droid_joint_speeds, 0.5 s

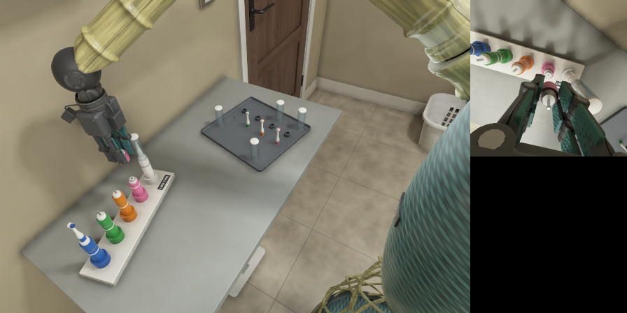R joints 127 2 36 81 -35 -58 32, 826 55 213, -1 -1 -100, 19 -98 0, 24. Torso joints 664. Base. Camera 290 367 724, 37 -59 -72, -88 -46 -7

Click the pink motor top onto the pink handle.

[-0.08, -0.04, -0.04, -0.02, -0.01, 0.08, 0.01, 1.00, 0.000, 0.000, 0.000, 0.000]
